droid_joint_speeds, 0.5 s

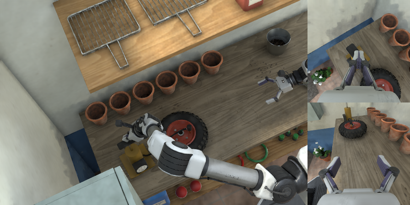R joints 109 -6 102 105 -68 8, 549 -15 159, 19 91 -38, 98 -21 0, 96. L joints 142 50 93 -104 -41 -84, 577 660 271, 35 51 -79, 82 -57 0, 0. Torso joints 745. Camera -211 632 1750, 52 -9 -85, -40 -91 -15

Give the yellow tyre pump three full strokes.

[0.00, -0.01, -0.01, 0.00, 0.00, 0.01, 0.00, -0.35, -0.05, -0.07, -0.26, 0.20, 0.38, 1.00, -0.001]
